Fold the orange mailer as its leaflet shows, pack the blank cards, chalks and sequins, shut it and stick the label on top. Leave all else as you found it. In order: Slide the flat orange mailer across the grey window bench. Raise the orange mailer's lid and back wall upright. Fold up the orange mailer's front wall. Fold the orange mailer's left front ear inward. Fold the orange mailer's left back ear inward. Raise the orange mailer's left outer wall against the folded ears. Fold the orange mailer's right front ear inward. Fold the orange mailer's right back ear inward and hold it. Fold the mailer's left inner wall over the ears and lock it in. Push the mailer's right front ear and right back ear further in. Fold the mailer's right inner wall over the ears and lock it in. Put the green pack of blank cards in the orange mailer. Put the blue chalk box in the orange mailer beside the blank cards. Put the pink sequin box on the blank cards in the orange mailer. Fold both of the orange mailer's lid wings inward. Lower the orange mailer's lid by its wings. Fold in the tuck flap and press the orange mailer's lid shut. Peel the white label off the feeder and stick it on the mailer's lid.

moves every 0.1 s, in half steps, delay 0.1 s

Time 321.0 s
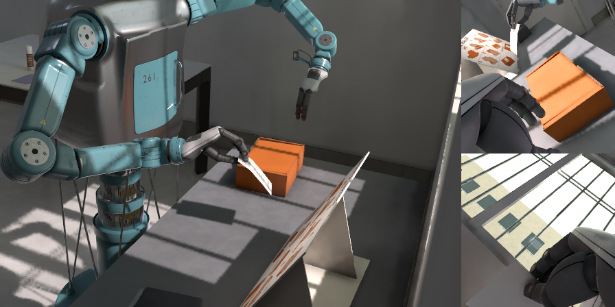C525 R517647561587547486547412504000t515542623i521553625m505553625e407637520 L562655660489599494528508596044t515483624i521423625m504424625e531575726

R545506600t500508497i499493497m500495497e571560560
R541506598
R536506595499502502500
R529506590499504502500
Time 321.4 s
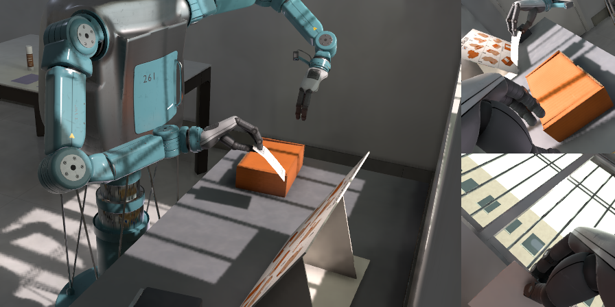C525 R526648582587547486548412504000t515542623i521553625m504553625e421649534 L562655660489599494528508596044t515483624i521423625m504424625e531575726

R521506585500506500500
R517506580500510500500
R513506578500510500500
R512506577500510500500e541516572
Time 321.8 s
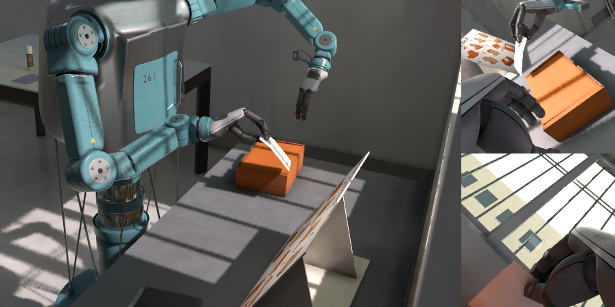C525 R530649599586547480548412501000t515542623i521553625m504553625e429656552 L562655660489599494528508596044t515483624i521423625m504424625e531575726

R511504574500510500500m500497498e542510570
R511504574500510500500e535508577
R511506574502510501500e526508584
R509504571500508500500e522502579
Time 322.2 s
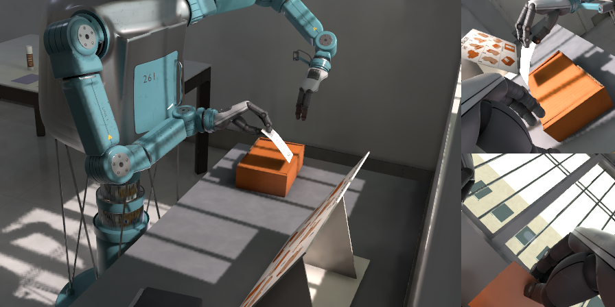C525 R532650614584547474548412498000t515542623i521553625m504553625e437658567 L562655660489599494528508596044t515483624i521423625m504424625e531575726

R505502545500506500500e514500550
hold
hold
hold
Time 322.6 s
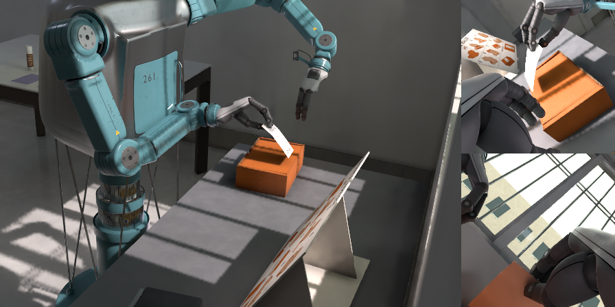C525 R533651620584547471548412496000t515542623i521553625m504553625e439658574 L562655660489599494528509596044t515483624i521423625m504424625e531576726

hold
R498510499511502497500e505496499
R498520496521506492500e513494498
R499524497518506494500e515494498
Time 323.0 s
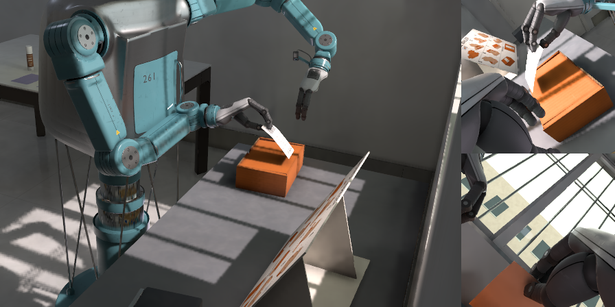C525 R532653619584547473545412489000t515542623i521553625m504553625e440658573 L562655660489599494528509596044t515483624i521423625m504424625e531575726

R500522500e512496496
R500518500
R497516501
R495516501501500503500
